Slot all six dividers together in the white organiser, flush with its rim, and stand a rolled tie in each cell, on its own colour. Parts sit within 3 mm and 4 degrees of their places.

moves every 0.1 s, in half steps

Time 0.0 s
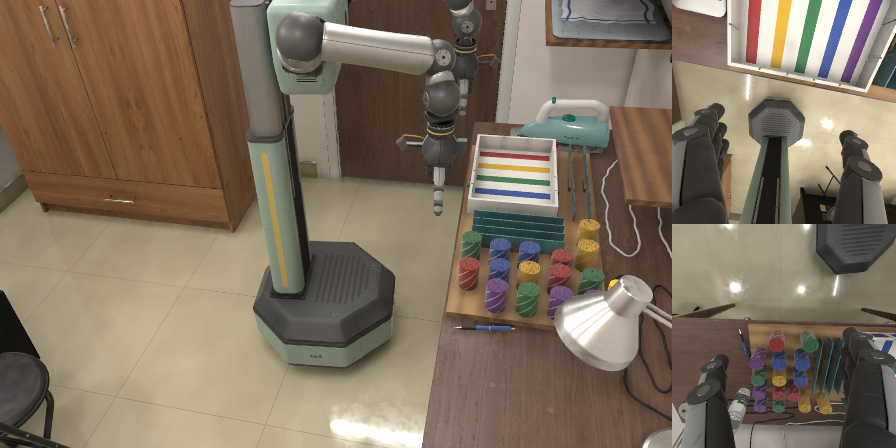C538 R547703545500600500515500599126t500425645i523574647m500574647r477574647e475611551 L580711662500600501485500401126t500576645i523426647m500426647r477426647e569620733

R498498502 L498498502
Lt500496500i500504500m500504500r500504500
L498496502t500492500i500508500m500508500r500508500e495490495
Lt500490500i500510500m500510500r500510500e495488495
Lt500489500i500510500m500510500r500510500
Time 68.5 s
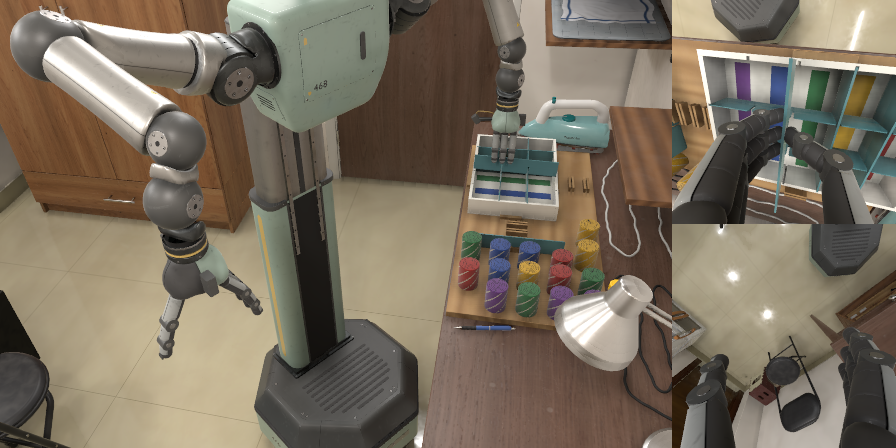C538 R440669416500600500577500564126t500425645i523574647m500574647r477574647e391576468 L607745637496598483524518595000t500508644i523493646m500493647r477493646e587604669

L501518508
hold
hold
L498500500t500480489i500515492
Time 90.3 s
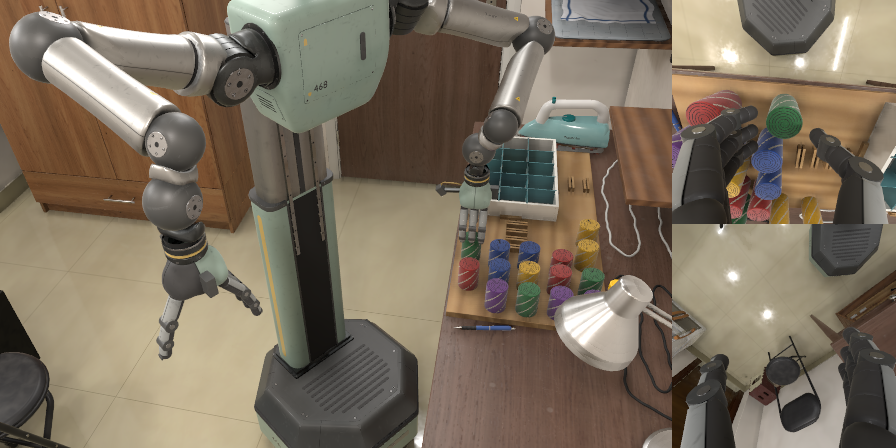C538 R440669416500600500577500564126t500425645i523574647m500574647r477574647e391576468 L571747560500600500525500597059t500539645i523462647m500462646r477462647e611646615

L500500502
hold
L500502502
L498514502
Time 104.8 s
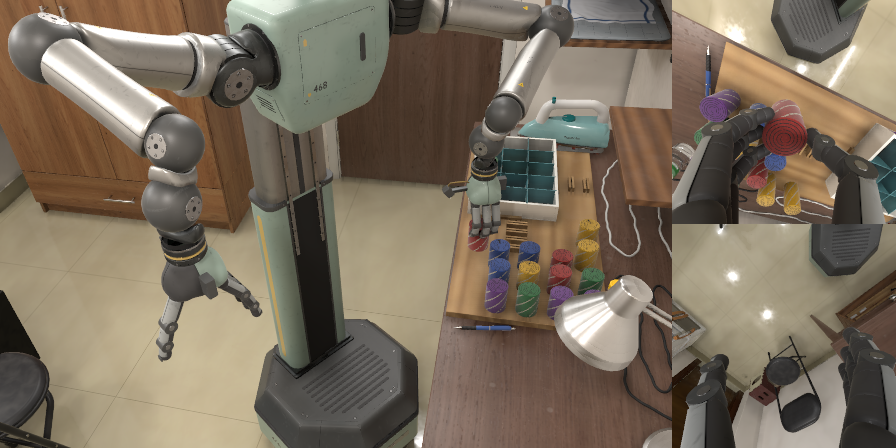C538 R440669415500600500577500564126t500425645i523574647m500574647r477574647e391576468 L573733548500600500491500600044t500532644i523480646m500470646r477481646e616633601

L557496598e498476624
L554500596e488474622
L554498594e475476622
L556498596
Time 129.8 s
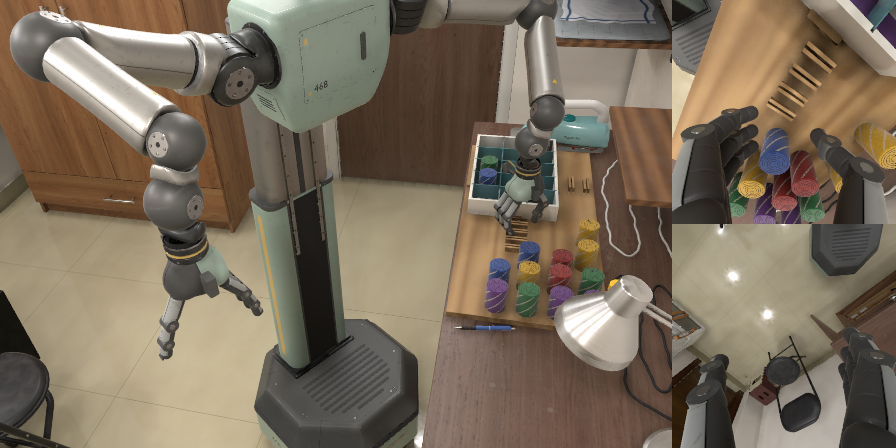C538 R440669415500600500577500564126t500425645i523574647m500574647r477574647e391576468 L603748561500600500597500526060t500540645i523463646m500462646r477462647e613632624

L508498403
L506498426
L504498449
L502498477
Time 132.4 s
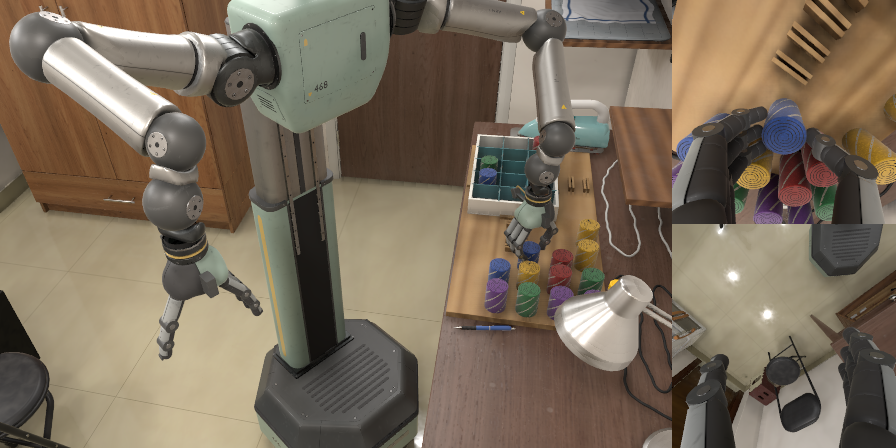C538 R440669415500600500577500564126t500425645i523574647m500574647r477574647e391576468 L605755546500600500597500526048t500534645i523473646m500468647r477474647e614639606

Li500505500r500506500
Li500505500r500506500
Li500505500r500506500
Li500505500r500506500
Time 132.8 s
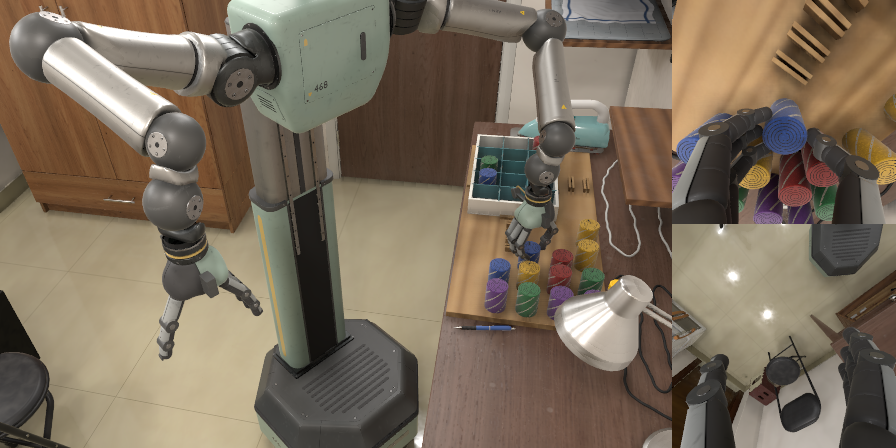C538 R440669415500600500577500564126t500425645i523574647m500574647r477574647e391576468 L605755546500600500597500526049t500535645i523478647m500468647r477480647e614639606

Li500505500r500503500
Lt500493499i500502500m500503500r500502499
Lt500486497i500503498m500506499r500504498
L498496502t500481495i500506497m500509498r500507497
L498480502t500483496i500507497r500508497
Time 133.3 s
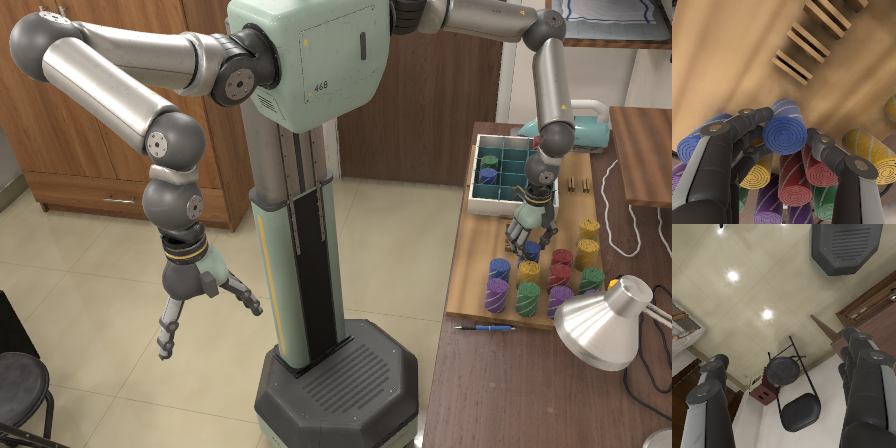C538 R440669415500600500577500564126t500425645i523574647m500574647r477574647e391576468 L605755546500600500597500526045t500532644i523479646m500470646r477481647e614639606

L501456504t500484496i500509497m500509498r500510497
L505430515
L511414533
L523430565500498500500
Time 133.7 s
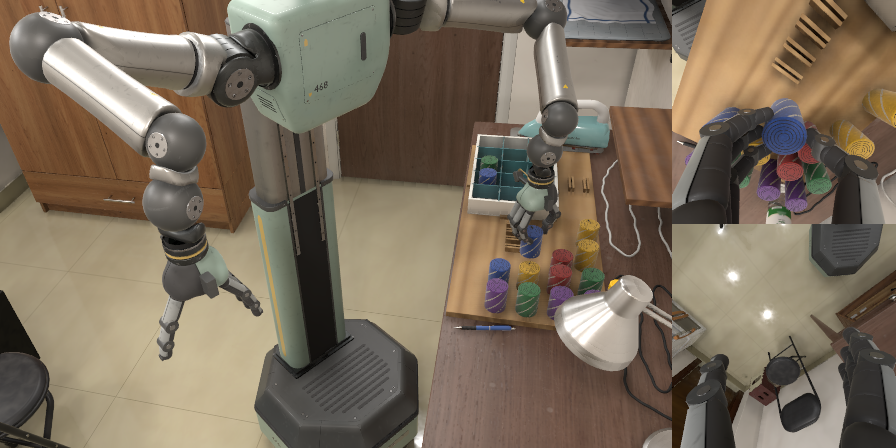C538 R440669415500600500577500564126t500425645i523574647m500574647r477574647e391576468 L606741549500600500597500526044t500532644i523479646m500470646r477481647e615632613

L531456590
L535480602
L538492605
L538498605
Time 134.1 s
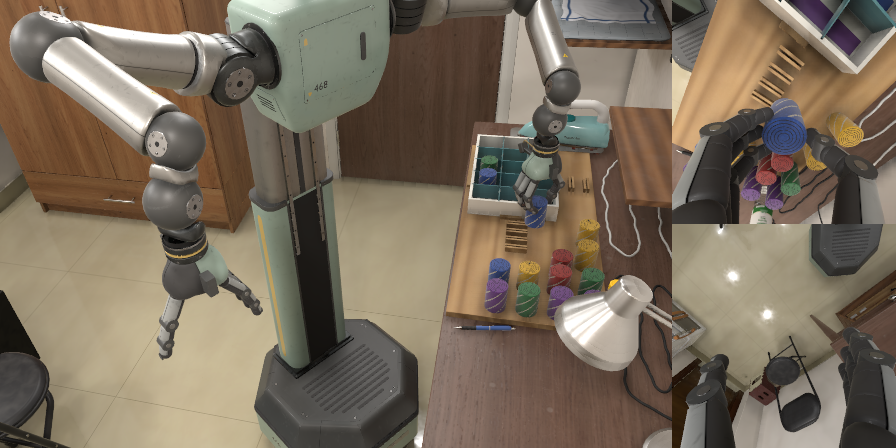C538 R440669416500600500577500564126t500425645i523574647m500574647r477574647e391576468 L614735570500600499596500527044t500532644i523479646m500470646r477481647e611626634

L538498605
L537498603
L536500608
L536500606
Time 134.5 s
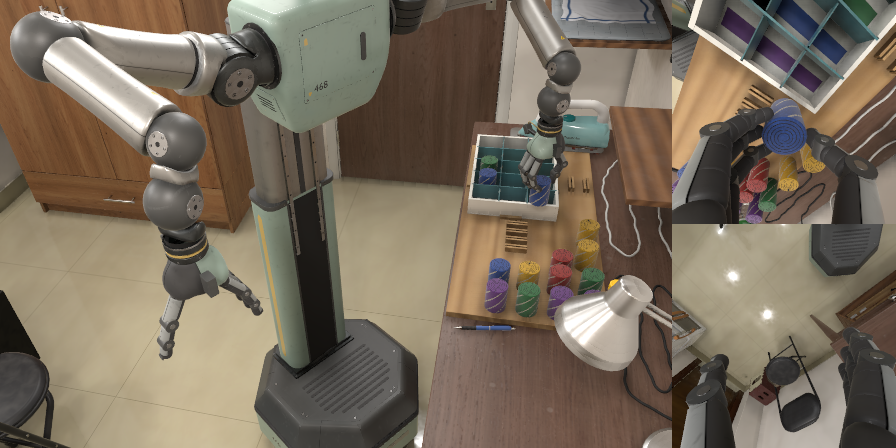C538 R440669416500600500577500564126t500425645i523574647m500574647r477574647e391576468 L622735592500600499596500527044t500532644i523479646m500470646r477481647e603621651

L536500606
L537502601
L534508598
L527516577
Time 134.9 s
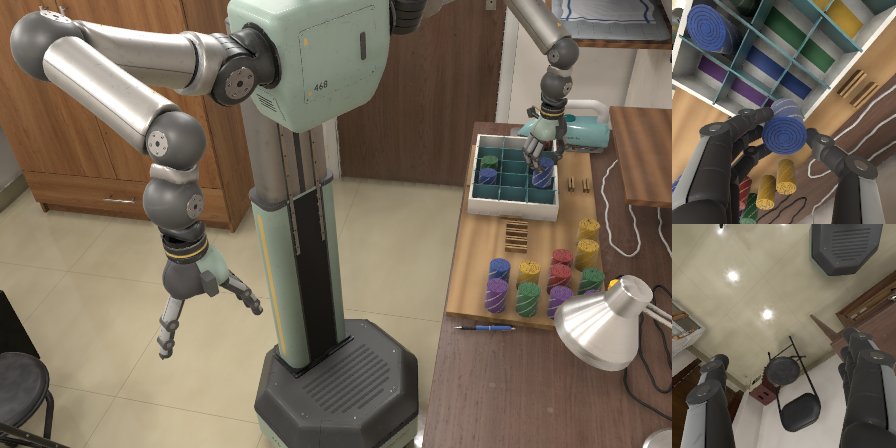C538 R440669416500600500577500564126t500425645i523574647m500574647r477574647e391576468 L630736614500600499596500527044t500532644i523479646m500470646r477481647e596617661

Re502500498 L516520548e493504507
L508512521
hold
hold
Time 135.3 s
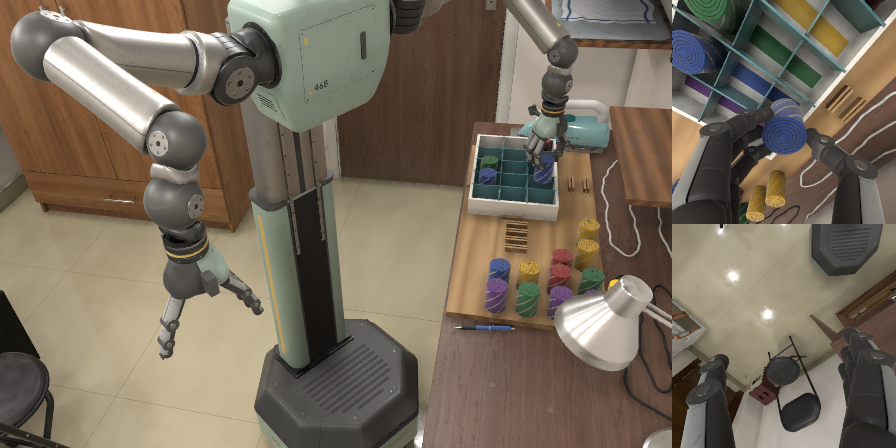C538 R440669416500600500577500564126t500425645i523574647m500574647r477574647e391576468 L633739621500600499596500527044t500532644i523479646m500470646r477481647e595617662

hold
hold
hold
L496514503
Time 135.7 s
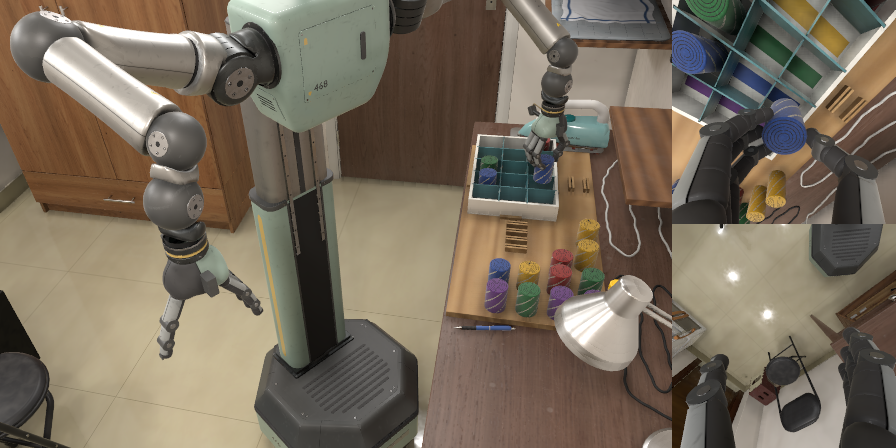C538 R440669416500600500577500564126t500425645i523574647m500574647r477574647e391576468 L633739621500600499596500527044t500532644i523479646m500470646r477481647e595617662

L496532503
L498550502
L500560500
L498548500
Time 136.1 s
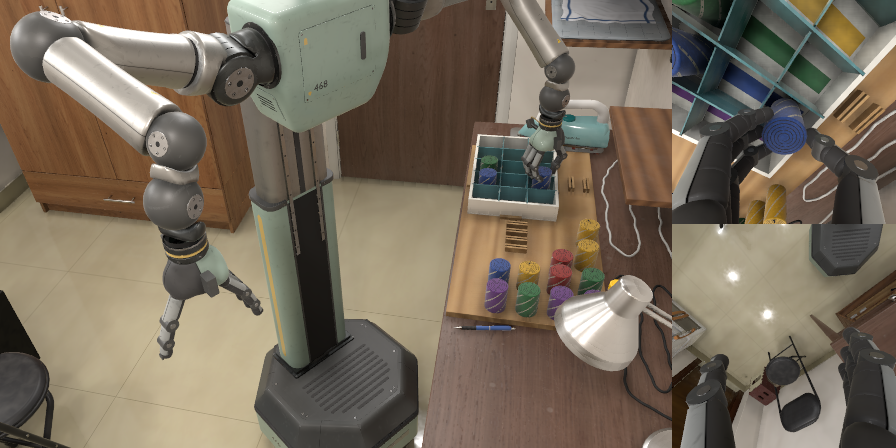C538 R440669416500600500577500564126t500425645i523574647m500574647r477574647e391576468 L632751621500600500596500527044t500532644i523479646m500470646r477481647e599620657

L498530502
L498514502
L498504500t500488497i500507498m500506499r500507498
Lt500496500i500502500m500502500r500502500
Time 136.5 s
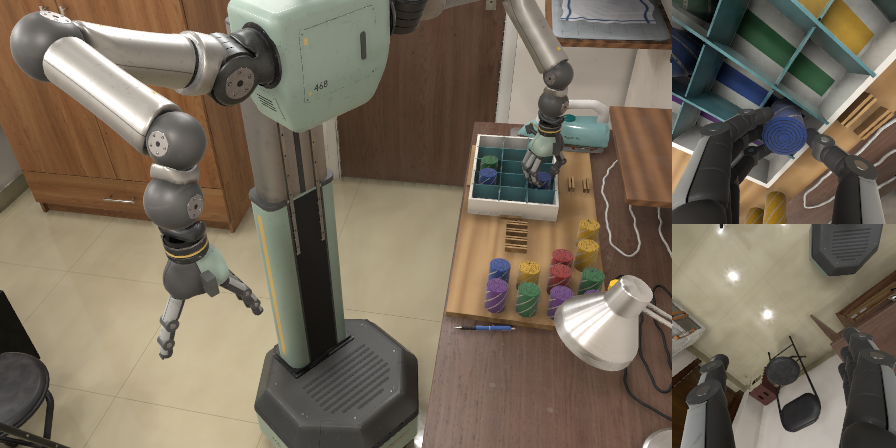C538 R440669416500600500577500564126t500425645i523574647m500574647r477574647e391576468 L632754621500600499596500527044t500532644i523479646m500470646r477481647e601622655

Lt500501500i500499500m500499500r500499500
hold
Li500499500m500499500r500499500
Lt500500499i500499500m500499500r500499500
Lt500502500i500496500m500497500r500497500
Lt500507500i500489500m500493500r500490500
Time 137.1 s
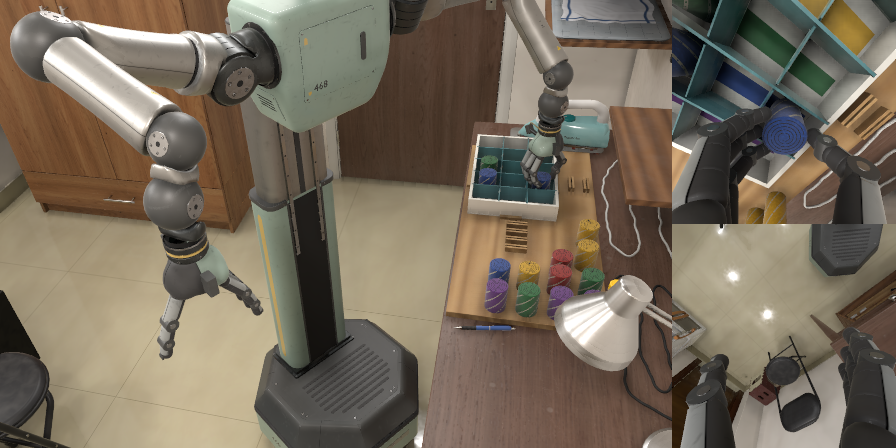C538 R440669416500600500577500564126t500425645i523574647m500574647r477574647e391576468 L632754621500600499596500527050t500535644i523476646m500467646r477478647e601622655

Lt500509500i500485500m500493500r500485499
Lt500506500i500489500m500496500r500486499
Lt500502500m500499500r500492500
Lt500499500m500501500
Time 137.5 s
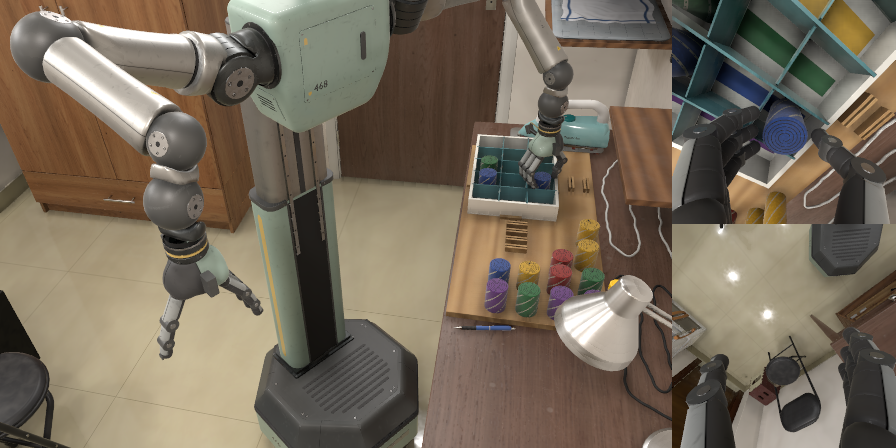C538 R440669416500600500577500564126t500425645i523574647m500574647r477574647e391576468 L632754621500600499596500527061t500541644i523464646m500462646r477464646e601622655

L498496502i500498500m500499500r500497500
L498480500r500498500
L497464492500502500500m500499500
L495468456500506500500
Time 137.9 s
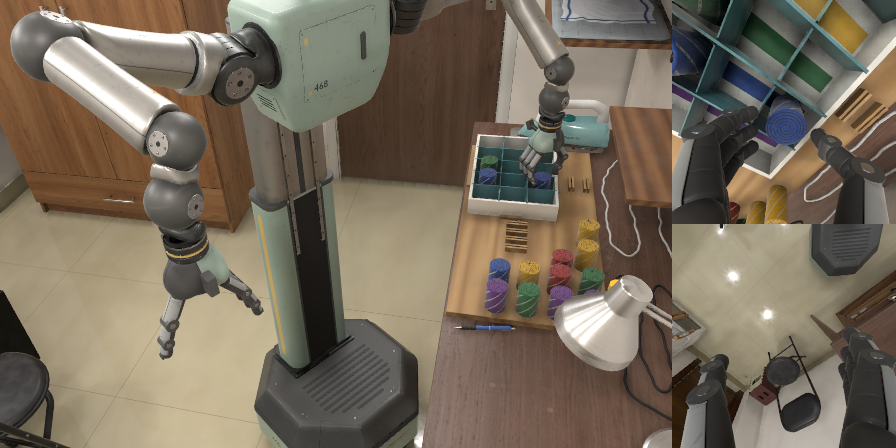C538 R440669416500600500577500564126t500425645i523574647m500574647r477574647e391576468 L632749620500600500597500526061t500540644i523463646m500462646r477463646e599620657

L491478418500510500500
L487490395500512500500
L487496395502512500500
L486498393500512500500
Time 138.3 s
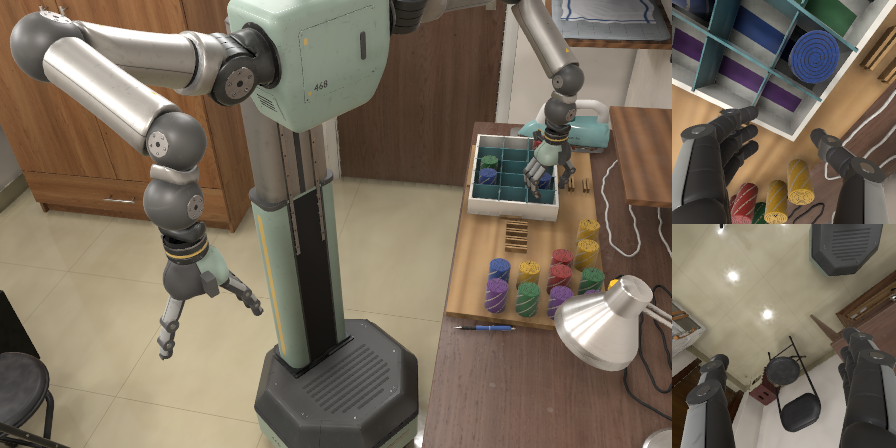C538 R440669415500600500577500564126t500425645i523574647m500574647r477574647e391576468 L630747597500600500599500517061t500540645i523463646m500462646r477462646e605624648

L487498397500512500500
L485498397500512500500e534516423
L485498397500512500500
L487496397500514500500
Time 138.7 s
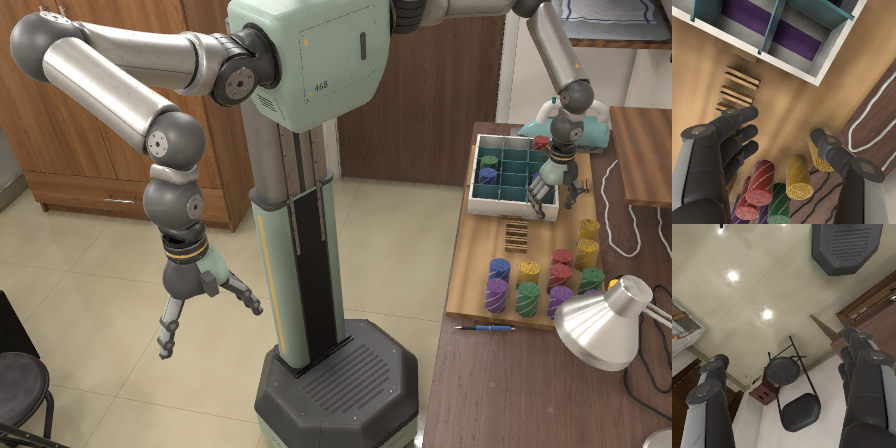C538 R440669416500600500577500564126t500425645i523574647m500574647r477574647e391577468 L627747575500600500600500508061t500540645i523463646m500462646r477462646e612628633

L486498393500514500500
L487498395500512500500
L487498399500512500500
L485498397500512498500
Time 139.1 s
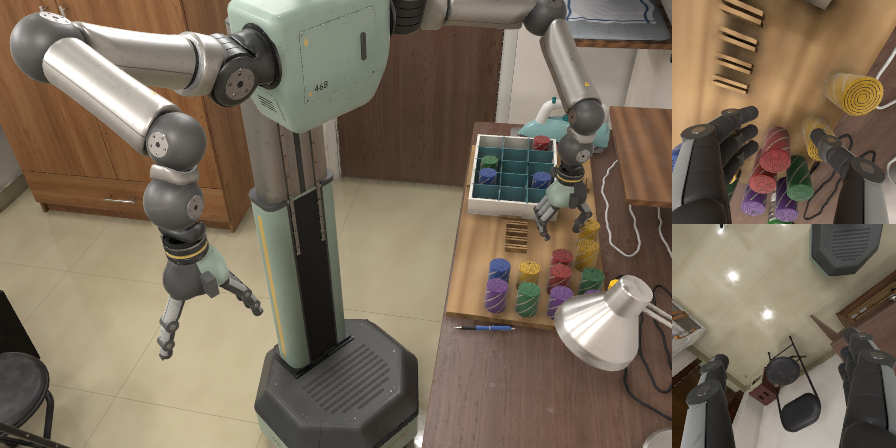C538 R440669415500600500577500564126t500425645i523574647m500574647r477574647e391576468 L624747551500600500600500498061t500540645i523463646m500462646r477462646e615632614

L486498405500512498500
L490498425498510500500
L492498451
L496500478500502500500
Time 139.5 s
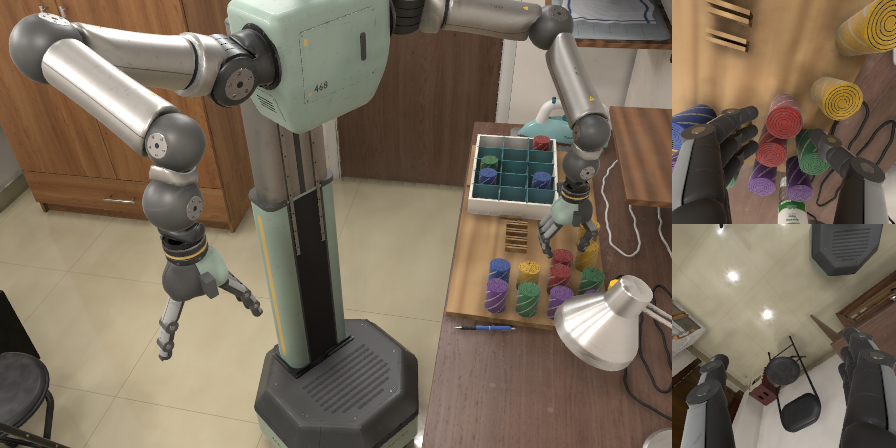C538 R440669415500600500577500564126t500425645i523574647m500574647r477574647e391577468 L622747536500600500600500492061t500540645i523463646m500462646r477462646e615634599

L499498496e499496484
hold
hold
hold
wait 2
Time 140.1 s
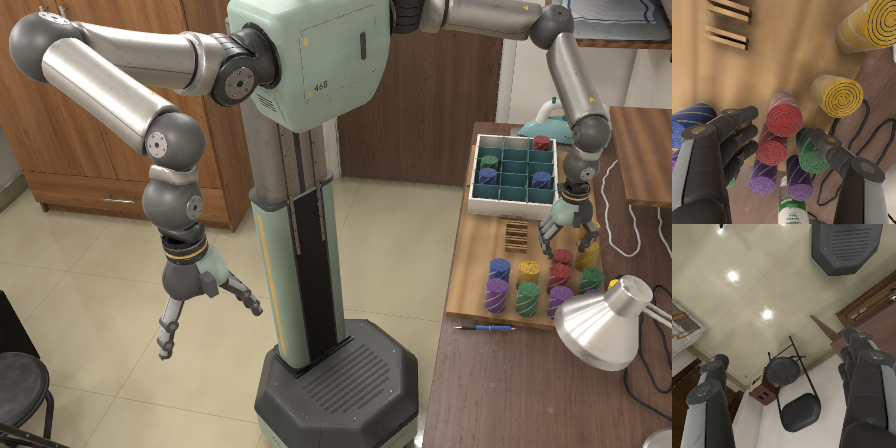C538 R440669415500600500577500564126t500425645i523574647m500574647r477574647e391576468 L622747536500600500600500492061t500540645i523463646m500462646r477462646e615634597

hold
L501500504
hold
L501498504
hold
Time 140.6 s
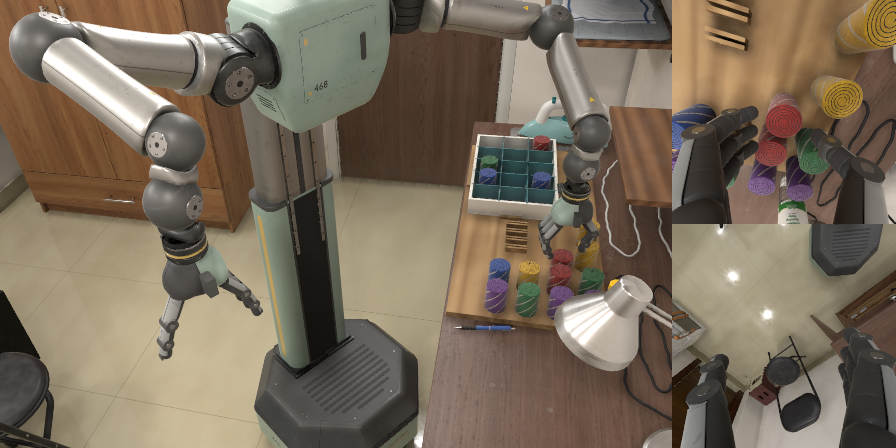C538 R440669415500600500577500564126t500425645i523574647m500574647r477574647e391576468 L623747536500600500600500492061t500540645i523463646m500462646r477462646e615634598

hold
L499514504
L499528506
L499534506
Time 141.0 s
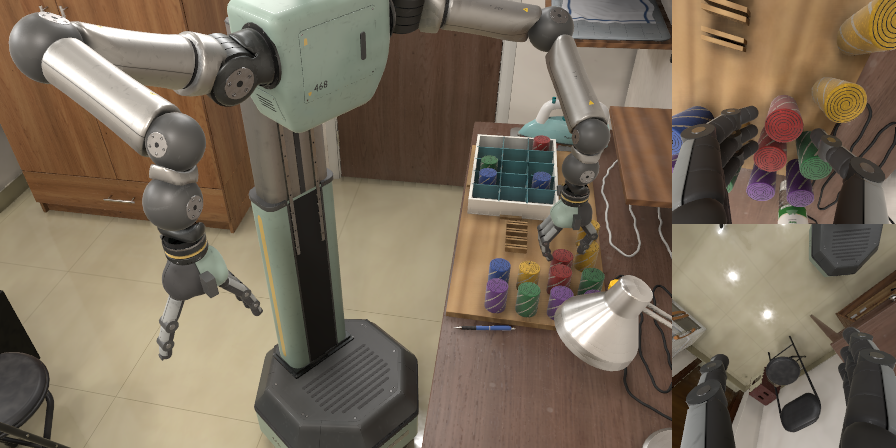C538 R440669415500600500577500564126t500425645i523574647m500574647r477574647e391576468 L623750537500600500600500492061t500540645i523463646m500462646r477462646e615635597

L499530504
L498518502
L498508502
hold
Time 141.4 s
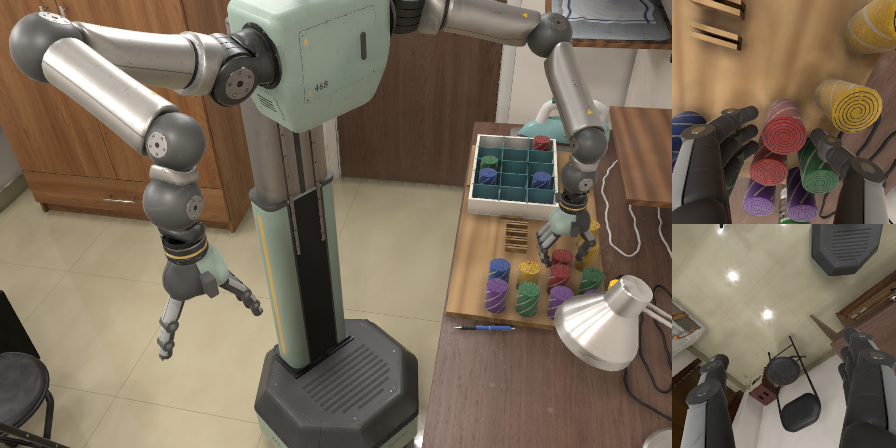C538 R440669415500600500577500564126t500425645i523574647m500574647r477574647e391576468 L622755537500600500600500492061t500540645i523463646m500462646r477462646e614638596

hold
Lt500498500i500502500m500502500r500502500
Lt500495500i500505500m500505500r500505500
hold
Lt500495500i500505500m500505500r500505500
